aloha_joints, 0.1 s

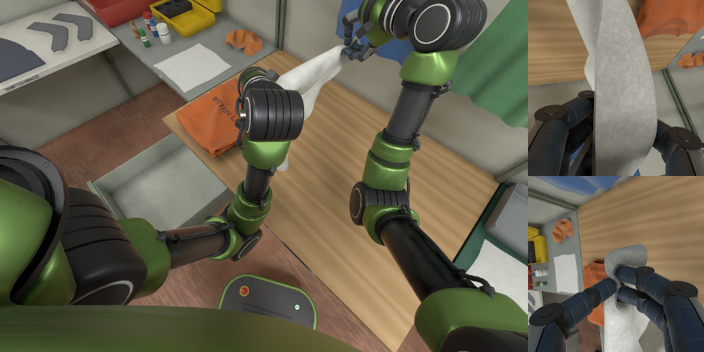R joints -9 43 114 33 -85 151, 684 -39 1227, 55 28 -79, -43 -71 -55, 0, tips 0 -8 142, 12 8 145, -12 8 145. L joints -31 23 144 -56 -103 -123, 528 100 1171, 71 -14 -69, 43 86 28, 0, tips 0 7 142, 12 -7 145, -12 -7 144. Torso joints 568. Base. Head 15 60. Camera 99 17 1557, 48 13 -87, 26 -97 0
[-0.537, 0.406, 2.511, -0.977, -1.801, -2.145, 0.00, 0.000, 0.007, 0.142, 0.012, -0.007, 0.145, -0.012, -0.007, 0.144, -0.157, 0.757, 1.991, 0.584, -1.491, 2.635, 0.00, 0.000, -0.008, 0.142, 0.012, 0.008, 0.145, -0.012, 0.008, 0.145, 0.568, 0.000, 0.000, 0.000, 0.262, 1.049]

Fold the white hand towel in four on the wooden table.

[-0.537, 0.406, 2.512, -0.977, -1.801, -2.145, 0.00, 0.000, -0.008, 0.134, 0.012, 0.006, 0.139, -0.012, 0.005, 0.139, -0.157, 0.756, 1.992, 0.583, -1.491, 2.634, 0.00, 0.000, 0.008, 0.134, 0.012, -0.005, 0.139, -0.012, -0.005, 0.139, 0.568, 0.000, 0.000, 0.000, 0.261, 1.049]
